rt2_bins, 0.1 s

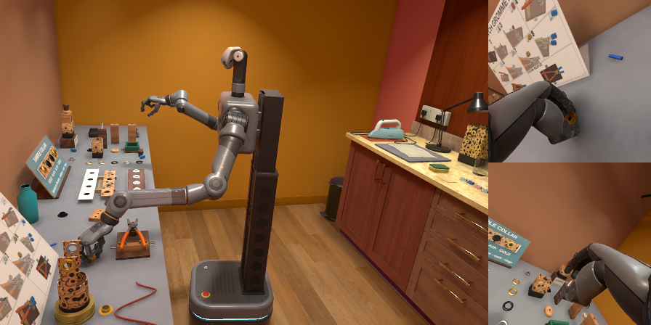R 528 -396 310, 57 -9 -82, 80 -14 58, 26, tips 16 25 124, 25 68 124, 6 68 124, -13 40 66. L 574 590 17, 2 1 -100, -77 -64 -2, 20, tips 17 -26 123, 25 -62 125, 6 -63 124, -13 -40 60. Base. Camera 220 1713 809, -12 -93 -34, -99 10 9

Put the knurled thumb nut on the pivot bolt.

0 128 128 128 128 128 128 187 128 128 128 128 128 128 128 128 128 128 128 128 128 128 131 128 128 128 241 128 128 128 128 128 128 128 128 128 128 128 128 128 128 128
